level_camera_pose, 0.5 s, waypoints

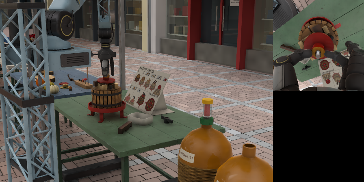R -197 435 2305, 0 100 -1, 5 1 100, 36, tips 0 -31 157, 30 95 176, 0 28 160, -30 95 176. Camera 707, 0 23 97, 100 1 0
R451609826500600499505501600036t500500500i500500500m500500500r500500500

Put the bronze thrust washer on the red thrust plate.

R451609826500600499505501600084t500468522i500519489m500535521r500520489
